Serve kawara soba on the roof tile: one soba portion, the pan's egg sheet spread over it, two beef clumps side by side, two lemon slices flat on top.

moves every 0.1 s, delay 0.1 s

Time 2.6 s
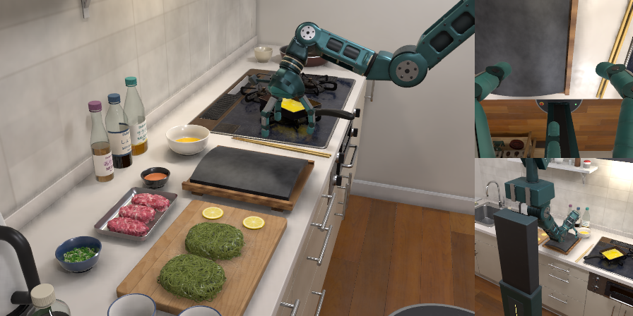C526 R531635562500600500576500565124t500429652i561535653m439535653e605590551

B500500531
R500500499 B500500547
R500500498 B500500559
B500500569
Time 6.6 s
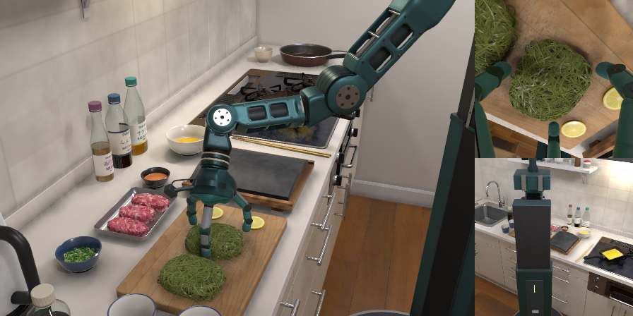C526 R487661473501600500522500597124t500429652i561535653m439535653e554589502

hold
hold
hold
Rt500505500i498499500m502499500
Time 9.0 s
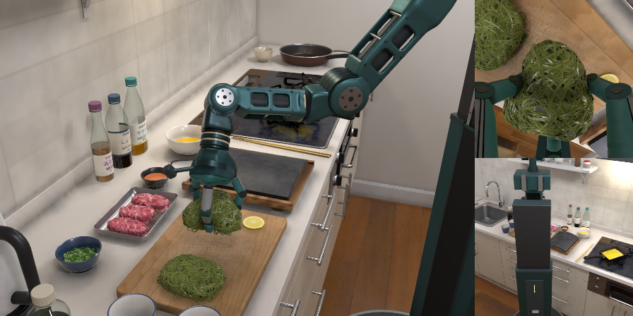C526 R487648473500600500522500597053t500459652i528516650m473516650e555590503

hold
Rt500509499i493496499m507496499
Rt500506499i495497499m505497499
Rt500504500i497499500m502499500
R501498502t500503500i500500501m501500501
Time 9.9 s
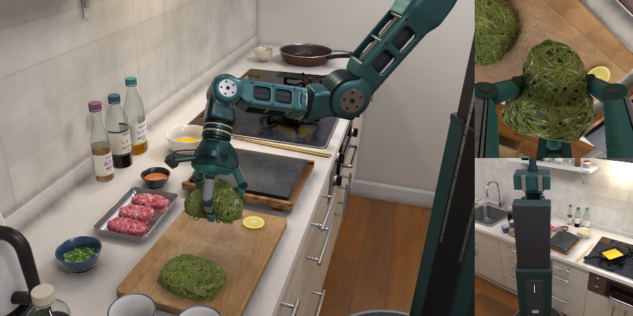C526 R489643480500600500527500596052t500461653i528516652m472516653e559593506

R515480549500510500500m502499499
R516483551501510500500i498499499m502499499
R516486552501510500500t500504499
R515487552501510499500
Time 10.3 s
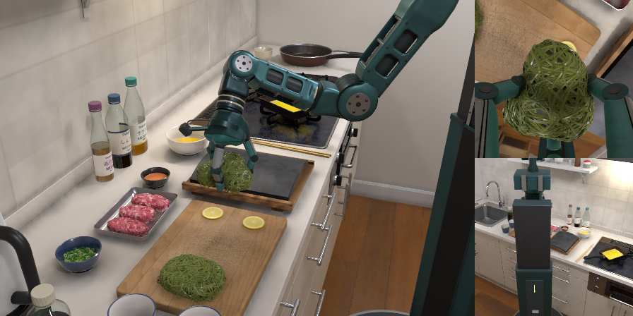C526 R495636500499600500540500592056t500460653i530517653m471517653e566598514

R516488552500510499500
R516489553500509499500
R516492553500509500500
R516494553501510500500
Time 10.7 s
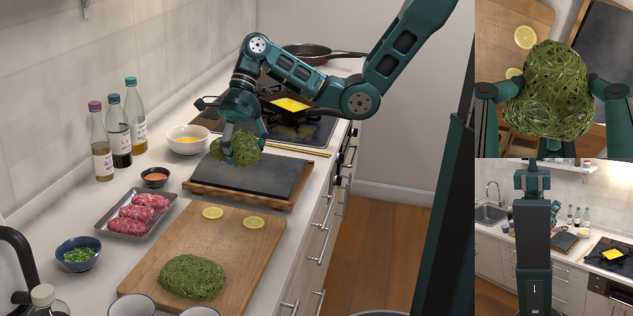C526 R502632522499600499552501585056t500460653i530517653m471517653e570599522

R516497553501510499500
R516502552501509499500
R514511547500508500500
R512520539500507500500
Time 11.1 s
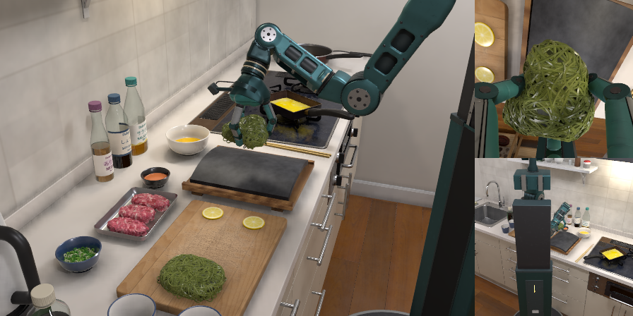C526 R508633543500600500563501578056t500460653i530517653m471517653e574600529

R507529526501505500500
R504535513
R501532504
R500524501
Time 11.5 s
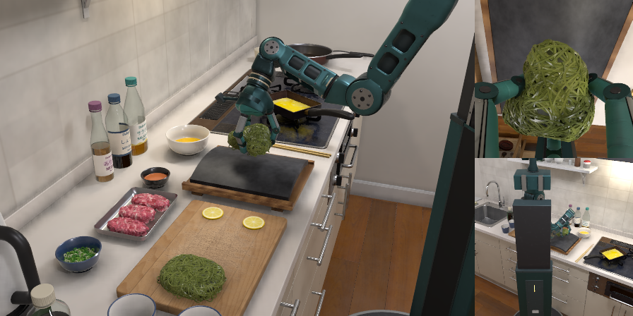C526 R510646550500600500566500575056t500460653i530517653m471517653e578601530

R500517500
R501514500500500500500
R500508500
hold
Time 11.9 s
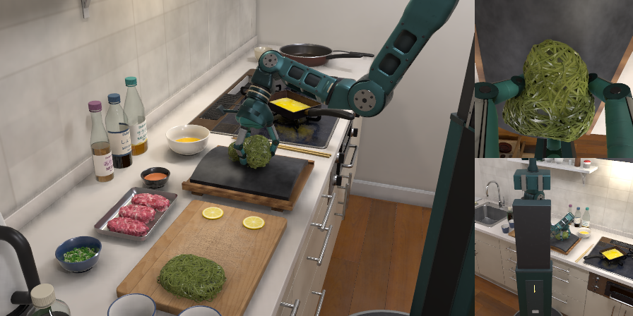C526 R510652550500600500566500575056t500460653i530517653m471517653e578601530

hold
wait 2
Rt500503500i498499500m502499500
Rt500495501i506503501m494504501
Rt500479501i521512502m478512502
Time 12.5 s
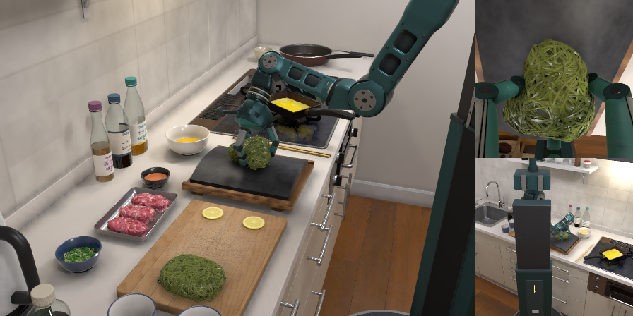C526 R510652550500600500566500575061t500457654i533519653m468518654e578601530

Rt500471499i529517499m470517499
Rt500475497i526515497m474515497
Rt500485497i518510496m481511496
Rt500496499i506504498m493504498
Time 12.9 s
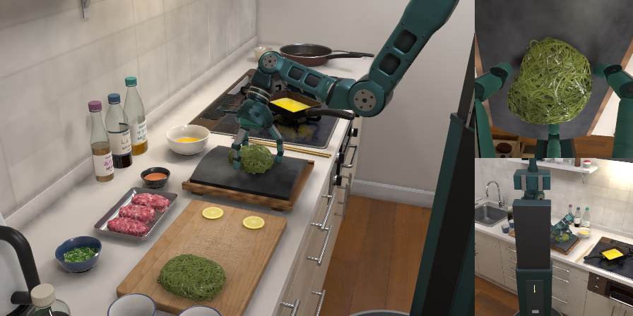C526 R510652550500600500566500575130t500426652i563536652m437536652e578601530

Ri501500500m499500500
Ri498499501m502499501
hold
hold
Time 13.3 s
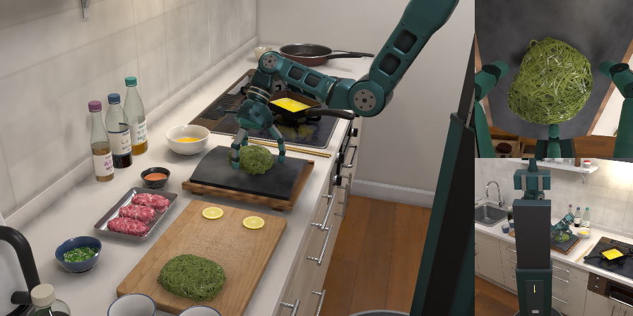C526 R510652550500600500566500575130t500426652i563536652m436537653e578601530

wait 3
R500498500
R500488500
R500475500
R502462503500502500500
R504456507500504500500
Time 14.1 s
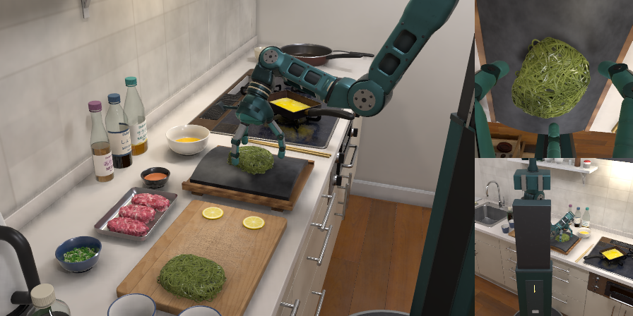C526 R510645550500600500566500575130t500426652i563536652m436537653e577601531

R508462518500509500500
R512473529500515499500
R516484536500519499500
R517490538500519500500
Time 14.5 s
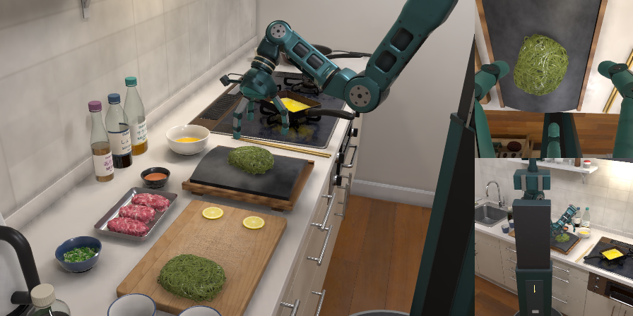C526 R514631559500600501577500563130t500426652i563536652m436537653e577600535

R517494539500519500500
R517497539500520500500
R516500539500520500500
R516502539500520500500
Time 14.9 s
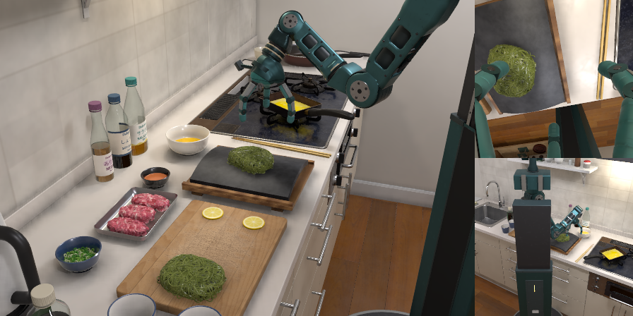C526 R521629575499600500592501539130t500426652i563536652m436537653e580599540

R517502540500520499500
R517503540501520499500
R517504539501519500500
R517504539501519500500
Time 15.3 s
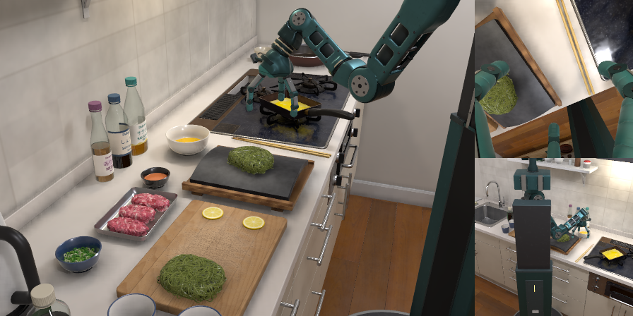C526 R528630591500600500599500512130t500426652i563536652m436537653e583598546

R517504540501520500500
R516504539501520500500
R517504539500520500500
R517504539500520500500
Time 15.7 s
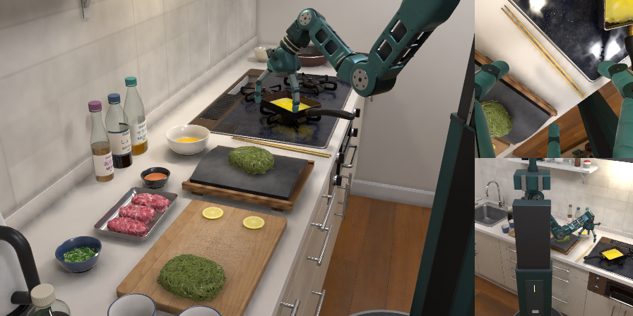C526 R534632605500600500599500487130t500426652i563536652m436537653e584596550

R517505540501520500500
R517505539501519500500
R517505539501519500500
R517505539501520500500
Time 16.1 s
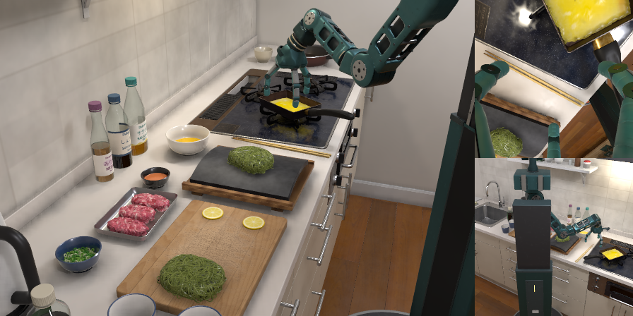C526 R541634622500600499592500460130t500426652i563536652m436537653e585592557

R517505539500520500500
R516504538501519500500
R516504537501519500500
R515504534501518500500
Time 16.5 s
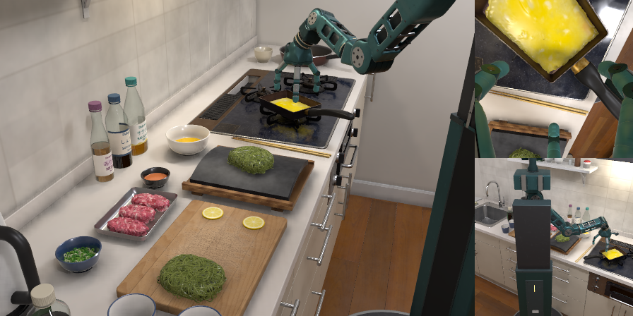C526 R549636639500600499575500434130t500426652i563536652m436537653e586585568

R512503527501514500500
R508502518501510500500
R505501509
hold
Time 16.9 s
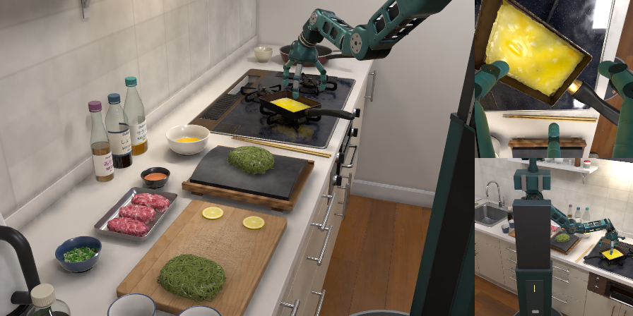C526 R553637649499600499561500421130t500426652i563536652m436537653e586579574

hold
hold
hold
hold
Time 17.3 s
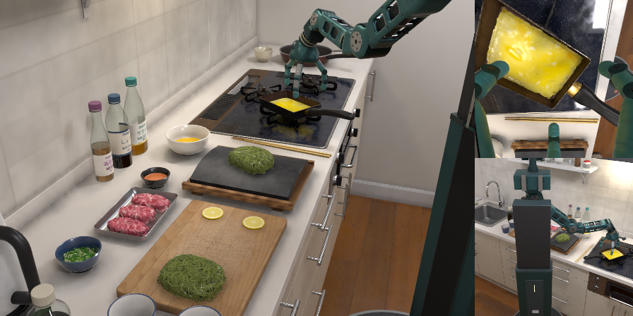C526 R554637650500600500561500421130t500426652i563536652m436537653e586579573

R499502499501501499500t500505501i495497500m504497500
R498503498t500511501i490494500m509495500
R498504497500502499500t500511500i490494500m510494500
R499504497500502500500t500508500i490494500m510494500
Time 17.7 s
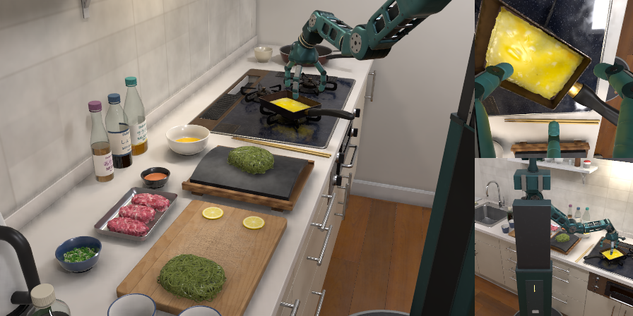C526 R553638649501600501560500420111t500436653i555532652m444532653e586580573

R499506497t500505500i490494500m510494500
R499506498500501500500t500504500i490494500m510494500
R499505499t500506500i490494500m510494500
R499505499500501500500t500508500i496497500m504498500
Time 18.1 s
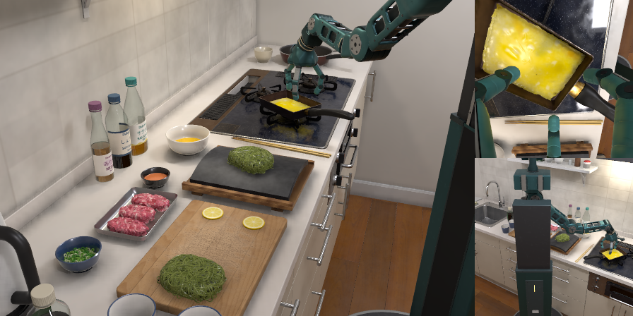C526 R553641648501600500559500419089t500443653i543525652m456525653e586581572

R499508499500501500500t500509500i496498500m504498500
R499512499500501500500t500508500m503498500
R500517500t500503499i494497499m506497499
R500522500t500513498i481489495m520489495
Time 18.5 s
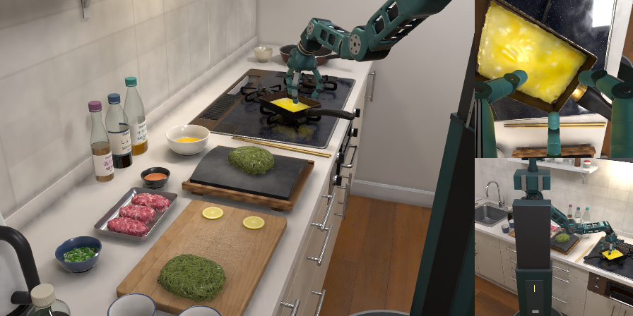C526 R552645648501600500558500418075t500452652i539522652m461523652e585580572

R500522500t500501500i499499500m501499500
R500518500t500500501i505503501m495503501
R500515500t500497501
R500513500i505503501
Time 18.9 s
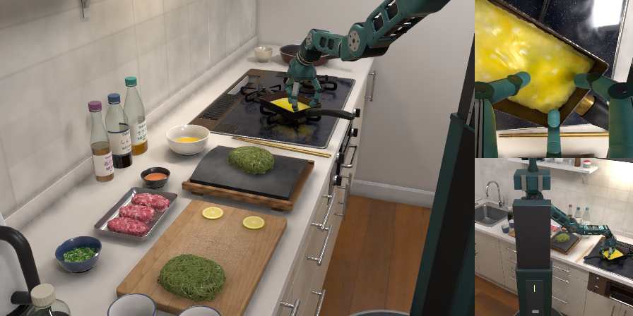C526 R552654648501600500558500418071t500455653i537521652m463522652e585578574

R500508500
hold
hold
hold
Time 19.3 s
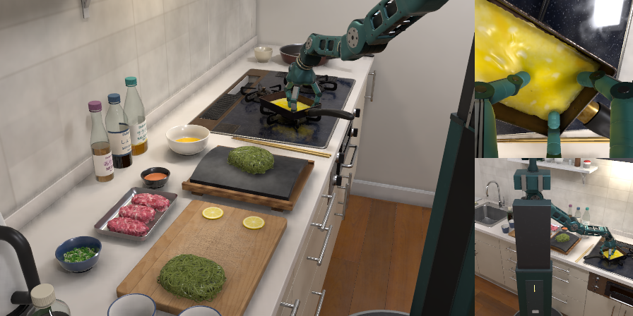C526 R552656648501600501558500418073t500455653i538522653m461522652e584577575

hold
Ri501501500
Rt500505500i496498500m504498500
R500502500
R500503500t500505500i496497500m504498500
R500503500t500505500i496497500m504498500
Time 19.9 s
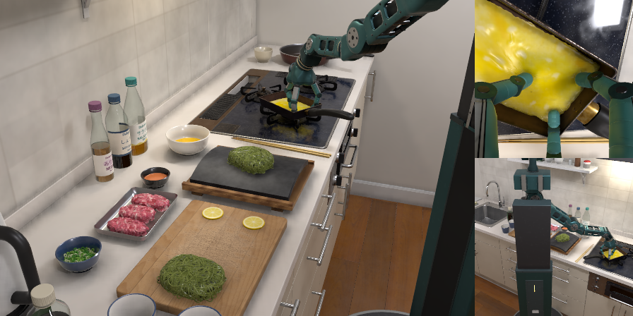C526 R552656648501600501558500418064t500460653i535520653m464521652e584577575

R500504499t500505500i495497500m504498500
Rt500505500m504498500
Rt500505500i496497500m504498500
Rt500505500i496497500m504498500
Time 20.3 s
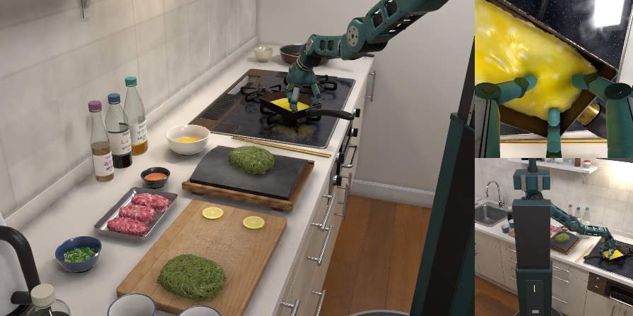C526 R552656648500600501558500418054t500466653i530517652m469518652e584576575

Rt500505500i496498500
Rt500505500i496498500m503498501
Rt500505500i496498500m503498501
Rt500505500i496498500m503498500
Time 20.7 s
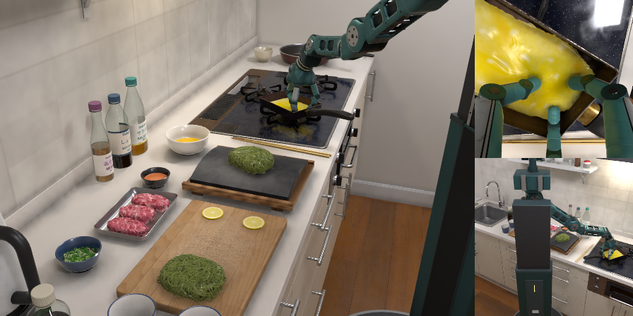C526 R552656648500600501558500418043t500472652i526515652m472516652e584576575

R501504499t500505500i496498500m504498500
R501504500t500505500i496498500m504498500
Rt500505500i496498500
Rt500505500i496498500m503498500
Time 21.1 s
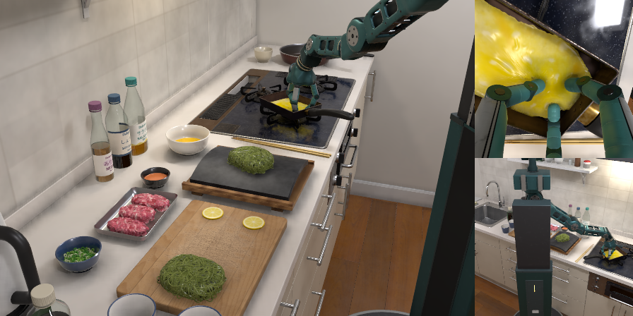C526 R552656649500600501557501418033t500478652i522513652m476514652e584576576

Rt500505500i496498500m503498500
Rt500504500i496498500
R500505498t500504500i497498500m503498500
Rt500504501i497498501m503498501
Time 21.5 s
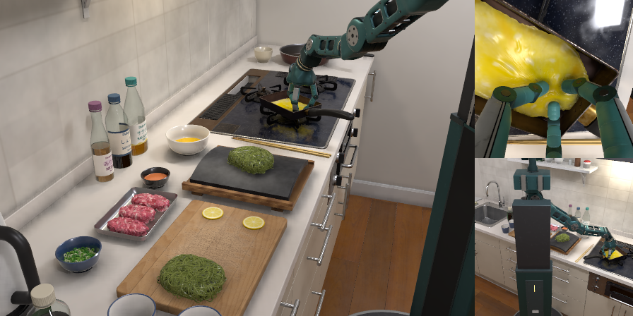C526 R552656649500600501557501418022t500485652i517510652m480512652e584576576

R500504498t500504501i497498501
R501504498t500504501i497498501m503498501
Rt500505500i496498500m504498500
Rt500506500i495497500m504498500
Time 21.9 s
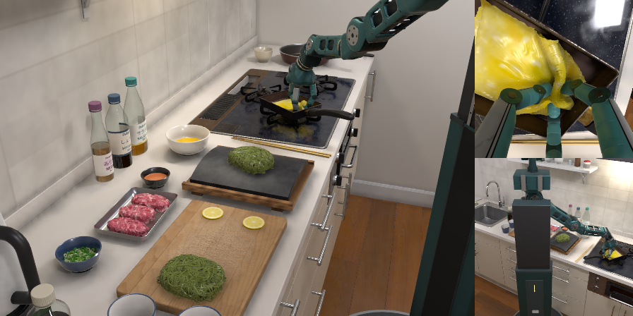C526 R552656649500600501557501418014t500490653i513508653m483510652e584576576

Rt500505500m504498500
Rt500505500i496497500m504498500
Ri495497499m504498500
Rt500501499i499499499m504497500
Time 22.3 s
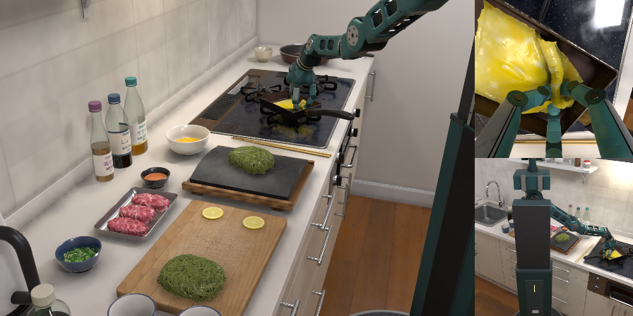C526 R552656649500600501557501418006t500494654i511506654m487507653e584576576

Rm505497500
Rm505497500
R500500501500500500500m505497499
R500496500499500500500t500505498i495497498m505497498
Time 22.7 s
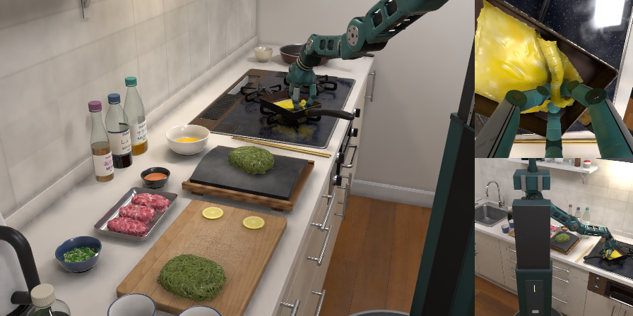C526 R552656649500600501557501418005t500492653i511506653m490506654e584576576

R500491498t500509496i491495495m509495494
R500486498t500512494i487493493m512493492
R501481498
R500472500
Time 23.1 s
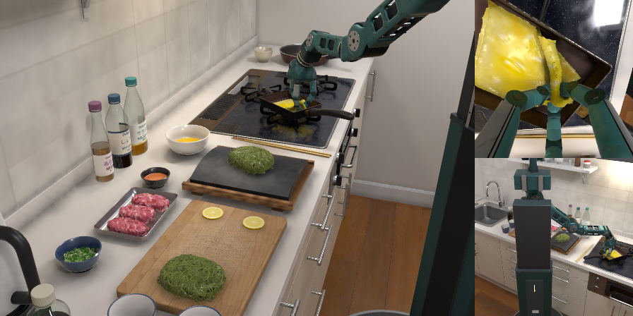C526 R552651648500600500558500418003t500493653i510506652m490506653e585580573

R500463500
R498453503499498500500
R497447504
R496443507500497500500
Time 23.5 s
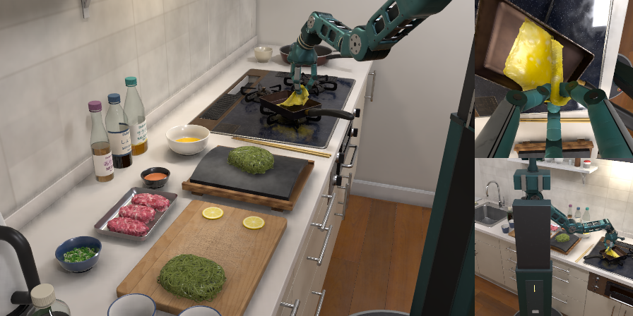C526 R552633649500600500559500419003t500492654i509505652m490506653e585580573

R495443508502497501500
R495453507507498503500
R495465506513500505500
R497478502516501507500
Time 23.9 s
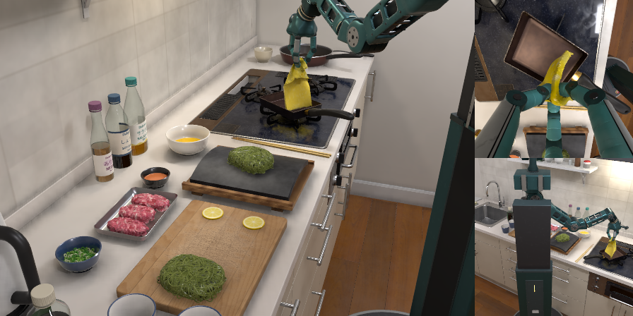C526 R550614652496599510561510421003t500492654i509505652m490506653e585579574

R497484501518502508500
R498488501517502508500
R498490501516502508500
R499493501513502506500
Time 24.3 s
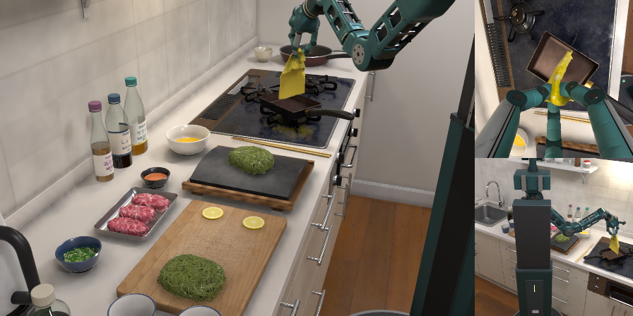C526 R548608654486593534556536425003t500492654i509505652m490506653e588588565

R500496501509501504500
R500498501505500502500
hold
R500500500
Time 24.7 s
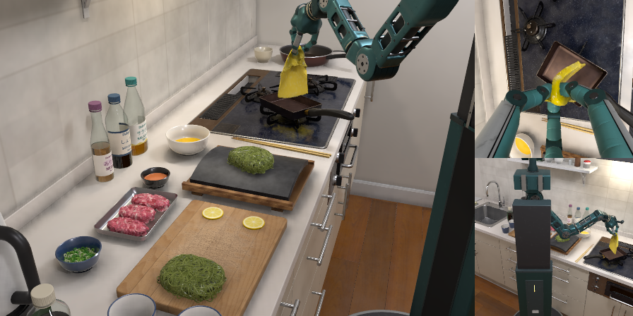C526 R548606654483589542554544428003t500492654i509505652m490506653e589591561

hold
hold
hold
hold
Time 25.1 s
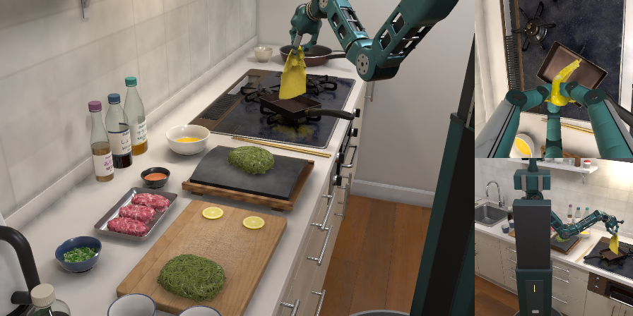C526 R548606654483589542554544428003t500492654i509505652m490506653e589591561

hold
hold
hold
hold
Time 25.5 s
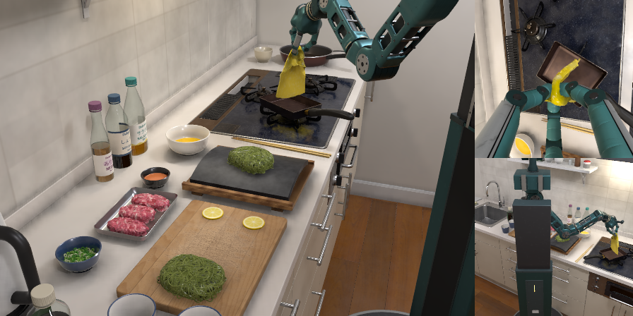C526 R548606654483589542554544428003t500492654i509505652m490506653e589591561

hold
hold
hold
hold
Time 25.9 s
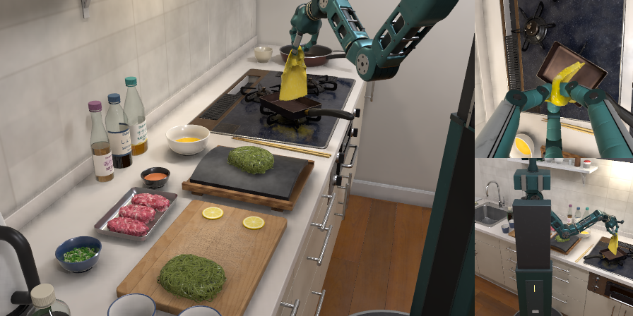C526 R548606654483589542554544428003t500492654i509505652m490506653e589591561

hold
hold
hold
hold
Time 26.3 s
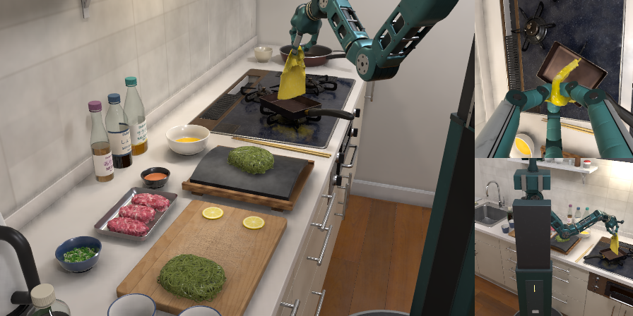C526 R548606654483589542554544428003t500492654i509505652m490506653e589591561

hold
hold
hold
hold
